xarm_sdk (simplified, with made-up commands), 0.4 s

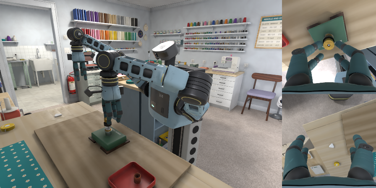R 522 -205 209, 0 0 -100, 0 100 0, 112, tips 19 -66 131, 19 66 131, -19 66 131, -19 -66 131. L 464 185 109, 0 0 -100, -6 -100 0, 29, tips 19 23 132, 19 -23 131, -19 -22 131, -19 22 130. Base. Camera 618 721 384, -44 -84 -31, -89 46 1
right.set_servo_cartesian([521.6, -204.5, 209.1, 180.0, -0.1, 180.0])
right.set_gripper_position(850)
right.move_thumb(18.6, -65.8, 131.2)
right.move_index(18.6, 65.7, 131.2)
right.move_middle(-18.6, 65.7, 131.2)
right.move_ring(-18.6, -65.7, 131.2)
left.set_servo_cartesian([463.6, 185.4, 109.4, 180.0, 0.1, -3.6])
left.set_gripper_position(224)
left.move_thumb(18.7, 22.8, 131.7)
left.move_index(18.6, -22.8, 130.8)
left.move_middle(-18.6, -21.9, 130.7)
left.move_ring(-18.6, 21.6, 130.3)
base.move(0.0, 0.0, 0.0)

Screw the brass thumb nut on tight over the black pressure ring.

right.set_servo_cartesian([521.7, -204.6, 209.1, 179.9, 0.0, 180.0])
left.set_servo_cartesian([472.3, 168.4, 109.7, 180.1, 0.2, 59.1])
left.set_gripper_position(227)
left.move_thumb(18.7, 22.8, 130.7)
left.move_index(18.6, -23.3, 131.4)
left.move_middle(-18.6, -22.3, 130.9)
left.move_ring(-18.6, 23.2, 130.9)
